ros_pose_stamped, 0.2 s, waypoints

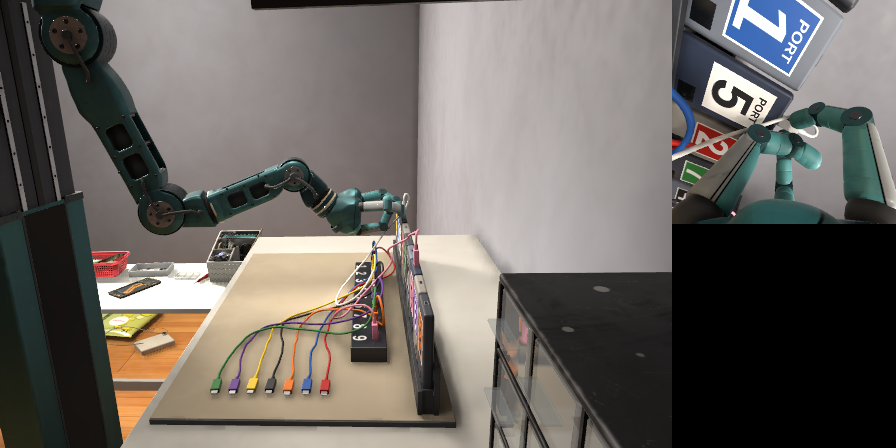R 644 183 156, 96 25 -9, 9 3 100, 24, tips 0 30 107, 14 8 136, -14 8 136. Base. Camera 759 -858 436, -23 93 -27, 97 24 -3
pose: {position: {x: 0.6438, y: 0.1830, z: 0.1561}, orientation: {x: 0.450, y: 0.586, z: 0.533, w: 0.412}}
gripper: {position: 0.0244}
thumb: {thumb_x: 0.0000, thumb_y: 0.0298, thumb_z: 0.1069}
index: {index_x: 0.0139, index_y: 0.0080, index_z: 0.1361}
middle: {middle_x: -0.0136, middle_y: 0.0079, middle_z: 0.1358}
base: {forward: 0.0000, left: 0.0000, turn_left: 0.000}

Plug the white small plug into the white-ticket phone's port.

pose: {position: {x: 0.6438, y: 0.1831, z: 0.1539}, orientation: {x: 0.452, y: 0.588, z: 0.531, w: 0.410}}
gripper: {position: 0.0095}
thumb: {thumb_x: 0.0000, thumb_y: 0.0297, thumb_z: 0.1069}
index: {index_x: 0.0019, index_y: 0.0010, index_z: 0.1271}
middle: {middle_x: -0.0016, middle_y: 0.0009, middle_z: 0.1269}
base: {forward: -0.0001, left: 0.0000, turn_left: 0.000}
